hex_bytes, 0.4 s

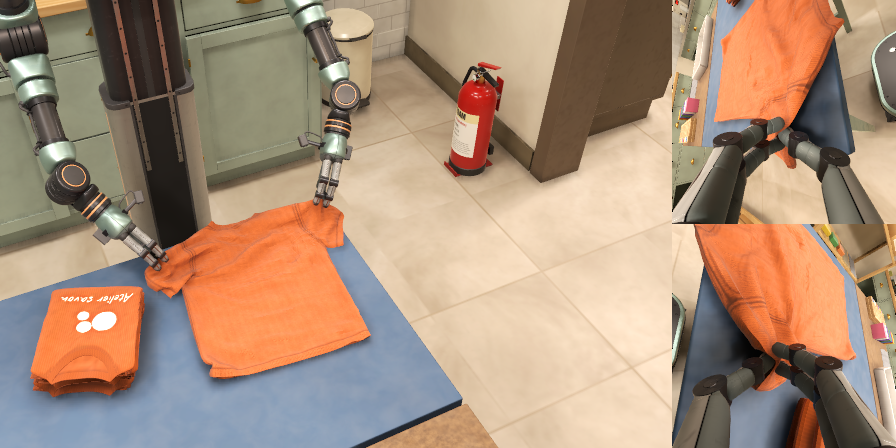R -351 1117 1079, 71 64 -28, 36 -68 -64, 0, tips 0 -18 143, 12 -5 144, -12 -4 144. L -24 1117 1270, -22 64 -73, -23 70 68, 0, tips 0 2 145, 12 -7 147, -12 -5 146. Base. Camera 1162, 0 68 73, 100 -1 0

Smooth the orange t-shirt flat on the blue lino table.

7CF7A18677997CA78CFFF8008008008008008008008008007DB86385C8717B5894FFF800800800800800800800800800800800800
